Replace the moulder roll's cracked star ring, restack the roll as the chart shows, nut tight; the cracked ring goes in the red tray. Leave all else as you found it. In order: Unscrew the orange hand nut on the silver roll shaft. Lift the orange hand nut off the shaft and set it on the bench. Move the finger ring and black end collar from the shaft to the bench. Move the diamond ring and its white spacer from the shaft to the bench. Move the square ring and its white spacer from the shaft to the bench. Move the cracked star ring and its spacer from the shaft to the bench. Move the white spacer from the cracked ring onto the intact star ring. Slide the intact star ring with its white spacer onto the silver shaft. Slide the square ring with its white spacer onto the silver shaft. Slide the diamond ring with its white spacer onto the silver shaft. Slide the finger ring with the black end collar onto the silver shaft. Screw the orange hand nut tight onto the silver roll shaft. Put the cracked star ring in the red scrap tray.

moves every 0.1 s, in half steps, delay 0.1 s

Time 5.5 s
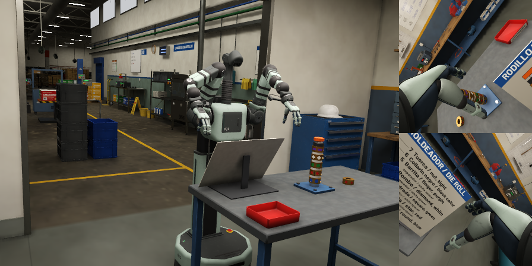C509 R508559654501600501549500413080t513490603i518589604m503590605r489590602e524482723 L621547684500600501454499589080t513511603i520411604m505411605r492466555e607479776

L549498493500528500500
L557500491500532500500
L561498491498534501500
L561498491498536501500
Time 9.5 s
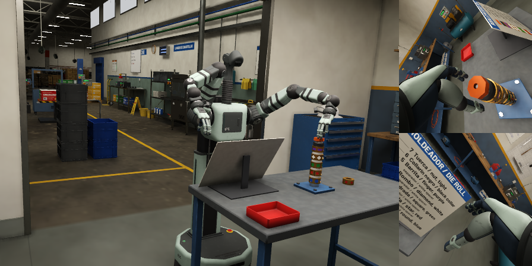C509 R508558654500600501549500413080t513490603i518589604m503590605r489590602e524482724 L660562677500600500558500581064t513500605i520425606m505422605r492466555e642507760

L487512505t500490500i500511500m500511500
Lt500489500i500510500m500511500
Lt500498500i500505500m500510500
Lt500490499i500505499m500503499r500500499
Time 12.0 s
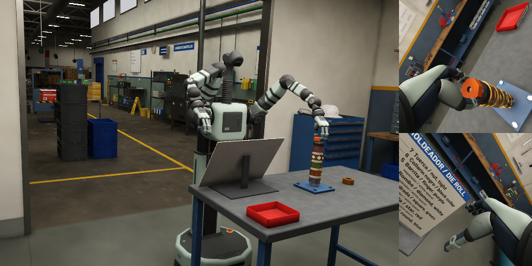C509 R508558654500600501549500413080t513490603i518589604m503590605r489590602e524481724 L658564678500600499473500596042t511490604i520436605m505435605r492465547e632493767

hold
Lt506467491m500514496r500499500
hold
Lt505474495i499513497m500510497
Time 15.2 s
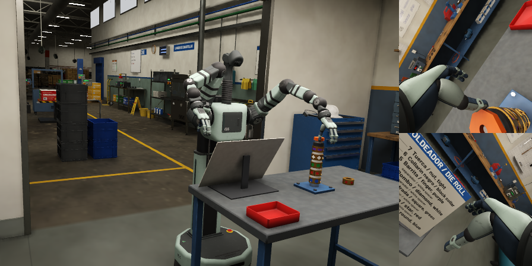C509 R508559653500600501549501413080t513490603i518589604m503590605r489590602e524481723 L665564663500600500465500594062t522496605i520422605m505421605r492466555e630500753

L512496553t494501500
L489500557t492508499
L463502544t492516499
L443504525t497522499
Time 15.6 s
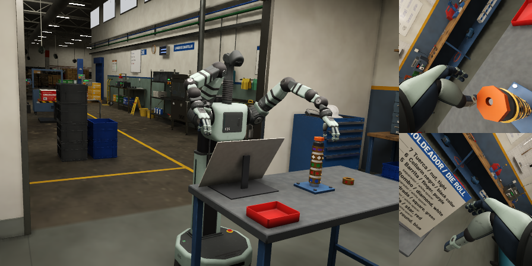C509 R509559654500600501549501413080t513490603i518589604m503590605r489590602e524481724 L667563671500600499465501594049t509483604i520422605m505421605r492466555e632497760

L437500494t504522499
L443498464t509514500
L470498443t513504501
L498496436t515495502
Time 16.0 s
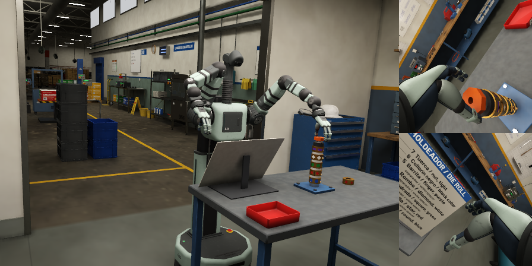C509 R508558655500600500549500413080t513490603i518589604m503590605r489590602e524481724 L657564671499600500466500594080t505515601i520422605m505421605r492466555e629494760

L533500453t508488503
L554502481t501488502
L554498518t497489502
L541498544t495492501
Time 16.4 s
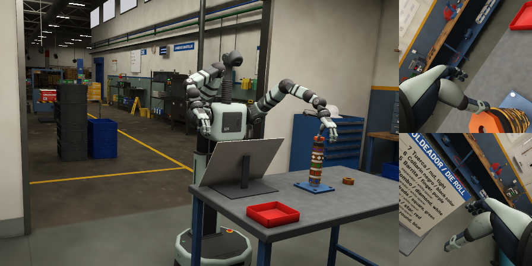C509 R508559653500600501549501413080t513490603i518589604m503590605r489590602e524482723 L663564661500600500466500594068t524502604i520422605m505421605r492466555e629500752

L516498557t493499500
L490502559t492507500e511482544
L463504544t491515499e501480534
L442504524t496521499e489482518
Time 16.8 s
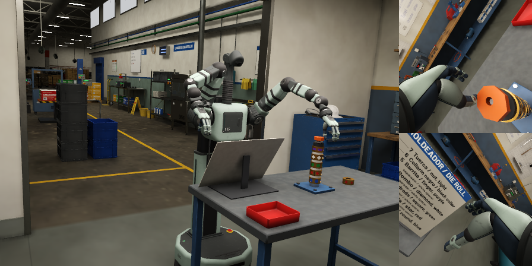C509 R509559654500600501549501413080t513490603i518589604m503590605r489590602e524481724 L667563671500600499465501594049t510483604i520422605m505421605r492466555e632497760

L437502494t504522499
L442500466t512516500
L468498444t516506501
L498496436t516496503
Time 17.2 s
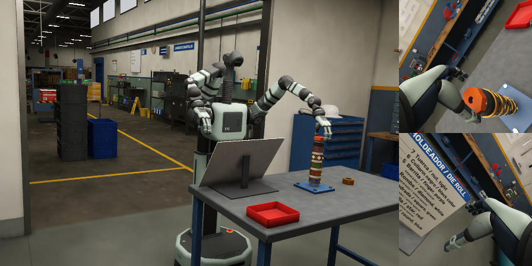C509 R508558655500600500549500413080t513490603i518589604m503590605r489590602e524482724 L657563671500600500466500594080t505514600i520422605m505421605r492466555e629495761

L532500452t507489503
L551502480t501488502
L553500516t498489501
L543496543t495493501
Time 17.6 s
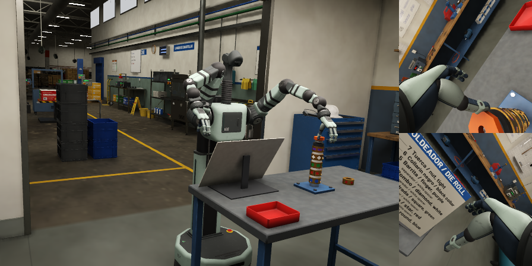C509 R508559653500600501549501413080t513490603i518589604m503590605r489590602e524482723 L663563661500600500466500594069t524503604i520422605m505421605r492466555e629500753

L516498557t492498500
L490502559t490507500
L462504547t490514499
L444506532t495521500
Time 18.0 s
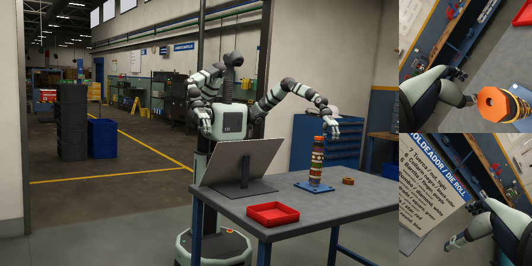C509 R509559654500600501549501413080t513490603i518589604m503590605r489590602e524481724 L667562671500600499465501594048t510482603i520422605m505421605r492466555e632497760

L446502526t503522499
L459498525t511515500
L479496519t510507500
Lt505498501
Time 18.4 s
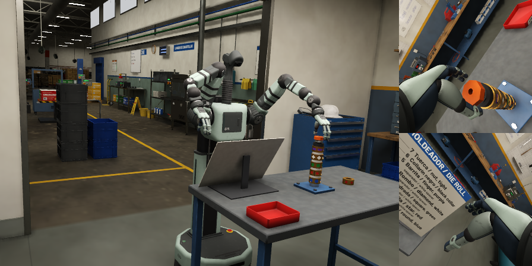C509 R508558654501600501549500413080t513490603i518589604m503590605r489590602e524482724 L658562677500600500466500594071t510506603i520422605m505421605r492466555e630492766

L500500504t502494502
hold
hold
hold
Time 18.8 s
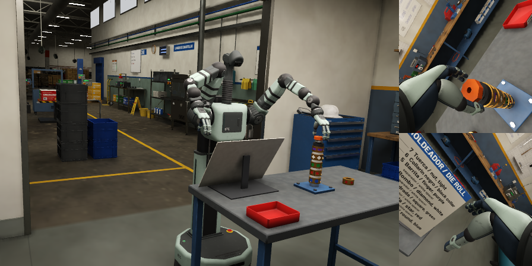C509 R508559654500600501549500413080t513490603i518589604m503590605r489590602e524482724 L658563677500600500466500594067t513501604i520422605m505421605r492466555e630492767

L503502489
L506506474
L493504460
L481498454
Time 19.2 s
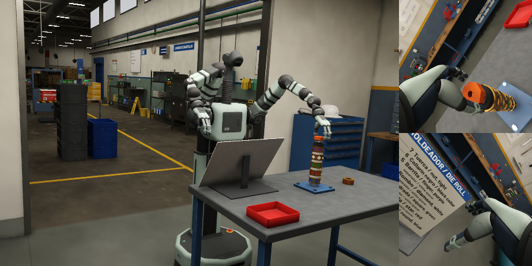C509 R508558654500600501549500413080t513490603i518589604m503590605r489590602e524482724 L659563674500600500466500594071t512506604i520422605m505421605r492466555e630493764

L487496445t501491501
L509496442499500498500t499488502
L536498459t495487501
L552498487t493490501
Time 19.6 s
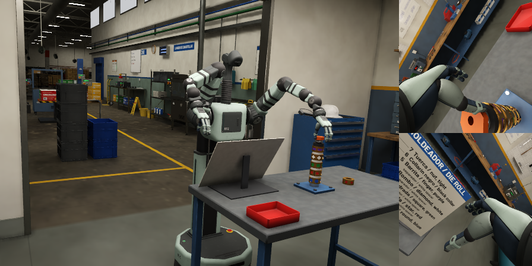C509 R508559653501600501549501413080t513490603i518589604m503590605r489590602e524482723 L658563662500600500466500594066t518500605i520422605m505421605r492466555e628499753

L553496521t492494500
L537496541t498501500
L511496551t500505500
L487498551t501509499
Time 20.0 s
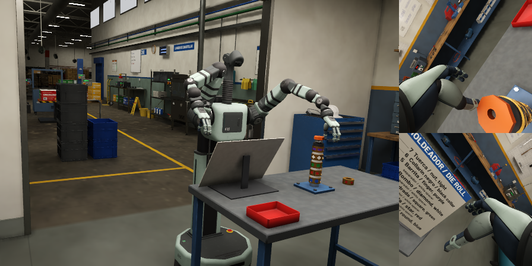C509 R509558654500600501549500413080t513490603i518589604m503590605r489590602e524481724 L667563668500600500466500594056t509490605i520422605m505421605r492466555e631498757

L462500538t503512499
L445500520t506512499
L441498490t509509500
L452498463t512503501
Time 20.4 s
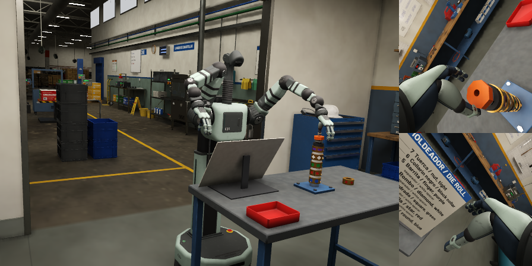C509 R509558655500600500549500413080t513490603i518589604m503590605r489590602e524481724 L661563674500600500466500594070t506504603i520422605m505421605r492466555e630494763

L477502444t511498501
L509504442t505493501
L537502463t500492501
L550500490t498493501
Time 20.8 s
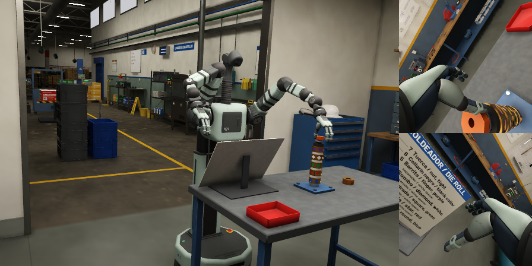C509 R508559653501600501549501413080t513490603i518589604m503590605r489590602e524482723 L658563663500600501466499594070t519505604i520422605m505421605r492466555e627497755

L546496520t496495501
L534498540t494498500
L512500553t493503499
L487502554t494507499
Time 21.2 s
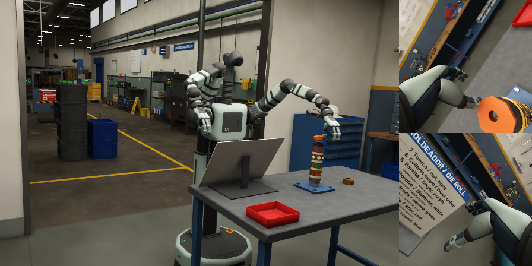C509 R508559654500600501549500413080t513490603i518589604m503590605r489590602e524481724 L667563667500600500466500594057t515492605i520422605m505421605r492466555e631499755

L460500539t499510499e499478535
L447498523t502509500
L452498520t507507500
L467496523t509502501
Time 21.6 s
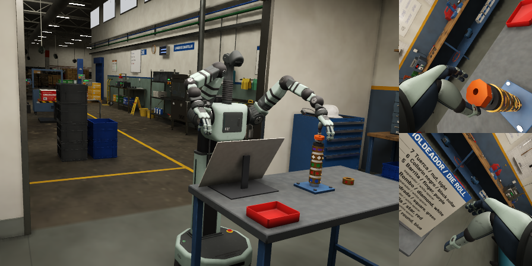C509 R509558655500600501549500413080t513490603i518589604m503590605r489590602e524482724 L661563675500600500466500594069t506503603i520422605m505421605r492466555e631494763

L486496520t506499500
L494498515t502497501
Lt500496500
hold
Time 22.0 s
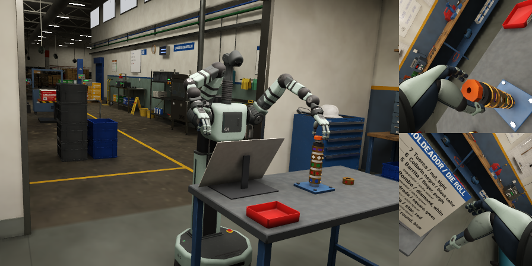C509 R508559654500600501549500413080t513490603i518589604m503590605r489590602e524482724 L658562678500600500466500594068t514502604i520422605m505421605r492466555e630492767

Lt499498500
hold
Lt499497500i500501500m500502500
L499498503500502500500t500493500i500505500m500506500
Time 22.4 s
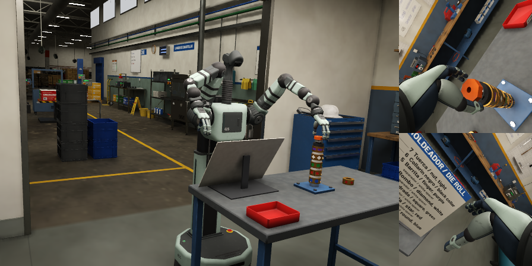C509 R508559654500600501549500413080t513490603i518589604m503590605r489590602e524482724 L658562678500600500466500594065t513500604i520422605m505421605r492466555e630492767

L499496503500504500500t500490500i500508500m500509500
L500498500500504500500t500489500i500510500m500511500
L500500500500504500500t500488500i500511500m500511500
Lt500499500i500504500m500504500
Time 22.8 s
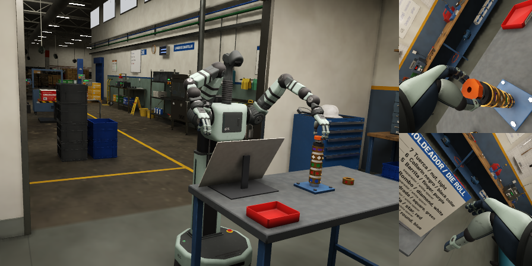C509 R508558654500600501549500413080t513490603i518589604m503590605r489590602e524482724 L658562678500600500468500595048t513492604i520431605m505431605r492466555e630492767

Lt500492500r500500499
Lt501480497i499504499m500505498r500500498
L498500501t502468493i499511498m500511497
Lt502468492i499511498m500511497r500500497
L499498498t502467491i499515497m500515496
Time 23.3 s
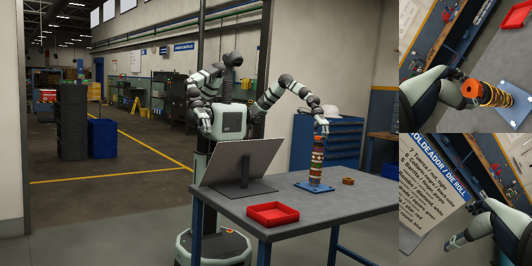C509 R508558654500600501549500413080t513490603i518589604m503590605r489590602e524482724 L658562678500600500469500595043t513489604i519434605m505434605r492466554e630492767

L499488498r500500498
L499476498r500500498
L495458503m499515496r500500498
L487448514497504499500r500500498
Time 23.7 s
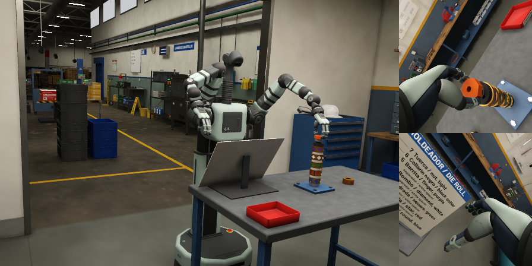C509 R508559654500600501549500413080t513490603i518589604m503590605r489590602e524482724 L658561678500600501469499595042t513489605i519435605m506434605r492466551e630492767

L470456536499512498500
L452478557500522500500r500499498
L443502567500526500500
L445524566500528500500
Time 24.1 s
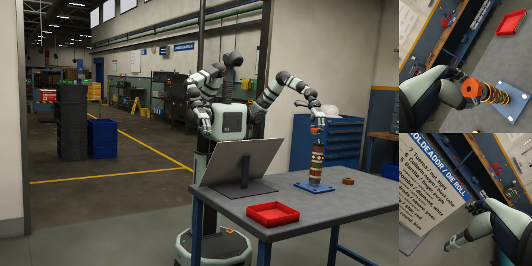C509 R508559654501600501549500413080t513490603i518589604m503590605r489590602e524482724 L651553686500600500480500598042t513489605i519434605m505434605r492466549e628486780

L458552551500530500500
L470574536501532502500t503468491r500499499
L476592527501532502500
L477600524500532500500
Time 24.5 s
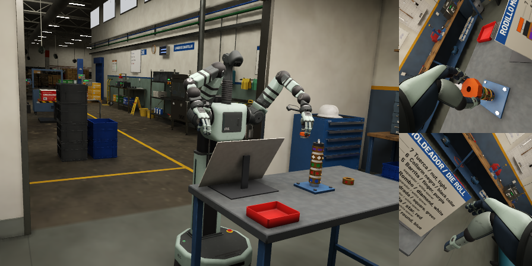C509 R508558654501600501549500413080t513490603i518589604m503590605r489590602e524482723 L644563695500600500498500600042t513489605i519434605m505434605r492465548e631488785

L478602526500532500500e547540482
L476602527500532500500e549546477
L478604526500530500500
L478604526500530500500
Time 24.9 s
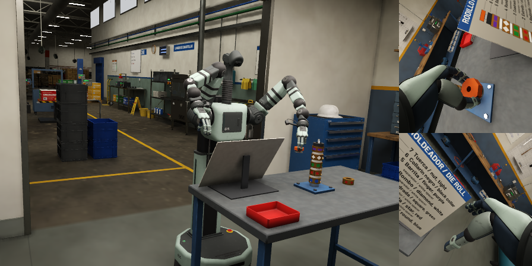C509 R508558654500600501549500413080t513490603i518589604m503590605r489590602e524481723 L639584700500600500522500598042t513489605i519434605m505434605r492464547e641495782

L477604524500532500500
L477602524500530500500
L482594522500524500500
L487586517500518500500
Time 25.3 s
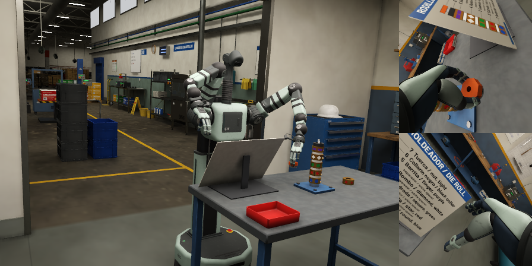C509 R508559654500600501549500413080t513490603i518589604m503590605r489590602e524481723 L635607705500600500543500590042t513489605i519434605m505434605r492464547e648506774

L492572509500510500500
L496558505
L498540501
L498524501
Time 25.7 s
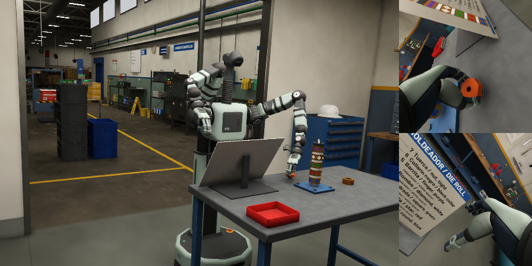C509 R508558654500600501549500413080t513490603i518589604m503590605r489590602e524481724 L633624707500600500550500586042t513489605i519434605m505434605r492464547e653518766

L498510501
hold
hold
hold
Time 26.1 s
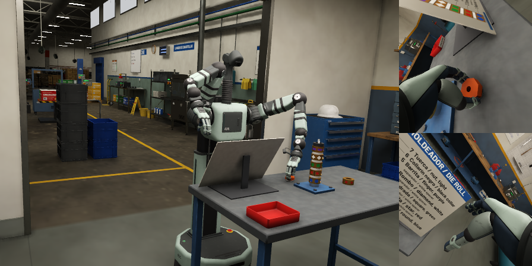C509 R508558654500600501549500413080t513490603i518589604m503590605r489590602e524481724 L633626707500600500550500586042t513489605i519434605m505434605r492464547e653519766

Lt501483497i500507499m500508498
L498502501t499500500i500500501m500501500
Lt500501500i500499500m500499500
L499498503
L499488503t500499500i500499500m500499500
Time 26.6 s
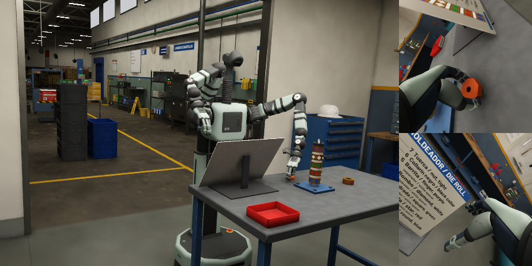C509 R508559654500600501549500413080t513490603i518589604m503590605r489590602e524482723 L633626707500600500550500586046t513492604i519433605m505433605r492464547e653519766

L501474502t501500500i500499500m500499500
L503450501t500504500i500495500m500495500
L507434501498498501500t500508500i500492500m500491500r500501504
L513444499497488506500t500509500i500489500m500489500e500476541
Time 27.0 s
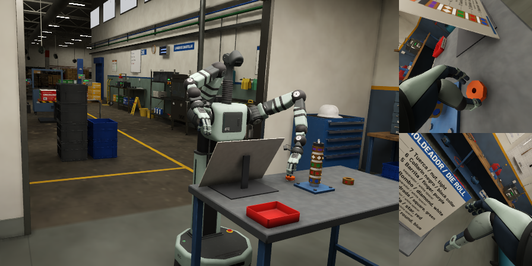C509 R508558654500600501549500413080t513490603i518589604m503590605r489590602e524481724 L634619707500600500550500587050t513493605i519430605m505430605r492464547e652515768

L518462499498474513500t500509500i500489500m500489500r500501505e510496542
L526468497495466516500t500508500m500491500r500501505
L532466496495466516500i500495500m500495500
L535464496495466516500t500502500
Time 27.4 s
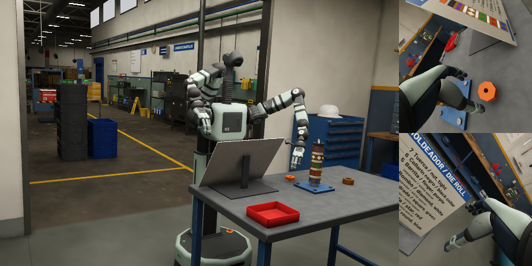C509 R508558654500600501549500413080t513490603i518589604m503590605r489590602e524482724 L638610706491600496533506594074t513504605i520418605m505417605r492466553e653512777

L532462496496466518500r500500501
L530462497495466519500r500500501
L533462497495464516500
L533464497495464516500
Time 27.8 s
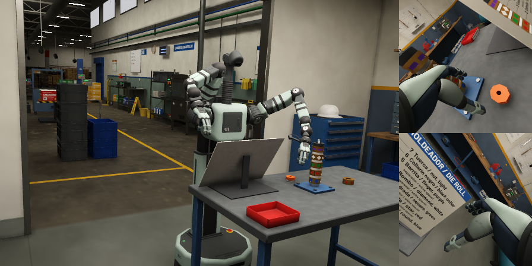C509 R508558654500600501549500413080t513490603i518589604m503590605r489590602e524482724 L646602705479597489503512599076t513505605i520416605m505416605r492466555e655512788

L530464497495466516500
L530464497495466516500
L532462496495466516500
L532462496494466517500
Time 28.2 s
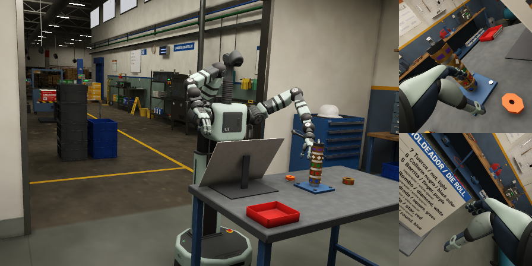C509 R508558654500600501549500413080t513490603i518589604m503590605r489590602e524482724 L652595704472594480480514597076t513505605i520416605m505416605r492466555e655512794

L530464497495466516500
L529466498495466516500
L528466496495464516500
L522468494495464516500
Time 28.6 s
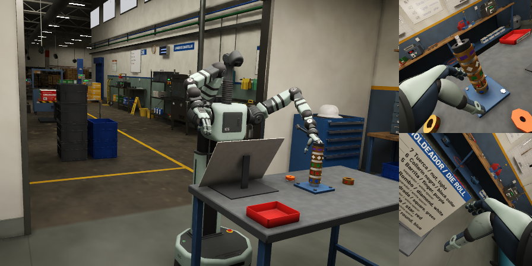C509 R508558654500600501549500413080t513490603i518589604m503590605r489590602e524482724 L659588702466589469455513588076t513505605i520416605m505416605r492466555e654512799

L517470490495466516500
L517468481495466516500
L515464471495466516500
L508466466495466516500
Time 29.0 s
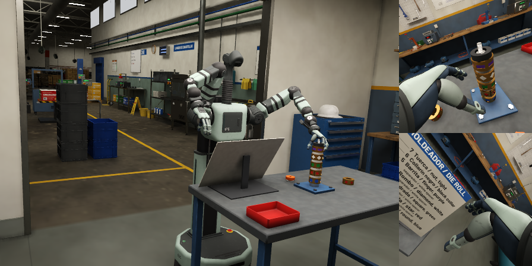C509 R508558654500600501549500413080t513490603i518589604m503590605r489590602e524482724 L663581699465583457432509573076t513505605i520416605m505416605r492466555e653510800

L503472464495466516500
L496478461495468516500
L490486458496472514500
L479496447498482508500
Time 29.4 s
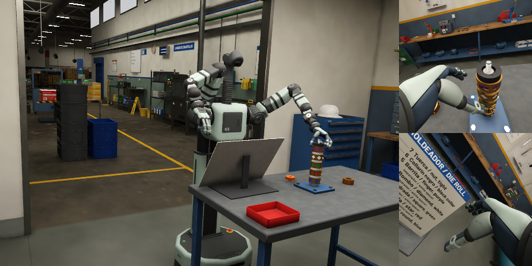C509 R508558654500600501549500413080t513490603i518589604m503590605r489590602e524482724 L664576690466578447417501555076t513505605i520416605m505416605r492466555e651506793

L469504442
L472508451
L480506468
L489502488
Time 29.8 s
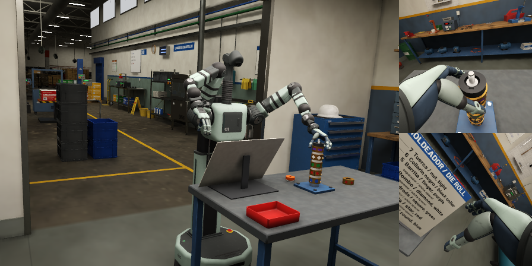C509 R508559654500600501549500413080t513490603i518589604m503590605r489590602e524482724 L659577679467577445414500550076t513505605i520416605m505416605r492466555e648504780

hold
hold
L498498501
hold
